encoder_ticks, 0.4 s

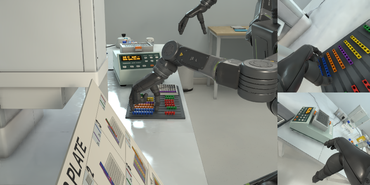R joints 41 131 -8 130 117 -56 31, 344 -342 1060, 0 0 -100, 100 0 0, 96, tips 15 -12 123, 21 106 124, 4 106 125, -13 107 122, -28 104 102. L joints 95 53 -82 106 59 -72 56, 571 228 874, 0 -1 -100, -100 1 0, 46, tips 15 -4 124, 15 -87 125, 6 -44 73, -9 -41 65, -21 -40 59. Torso joints 187. Base. Camera 538 1297 1280, 5 -95 -31, -100 -4 -1
2518,3536,1959,3532,3380,1414,2399,96,15,-12,123,21,106,124,4,106,125,-13,107,122,-28,104,102,3125,2652,1113,3253,2719,1225,2683,46,15,-4,124,15,-87,125,6,-44,73,-9,-41,65,-21,-40,59,187,0,0,2048

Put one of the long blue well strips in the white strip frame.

2518,3536,1959,3532,3380,1414,2399,96,15,-12,123,21,106,124,4,106,125,-13,107,122,-28,104,102,3152,2616,1130,3286,2729,1162,2728,31,15,-10,125,16,-82,125,6,-44,68,-10,-41,61,-21,-40,55,187,0,0,2048
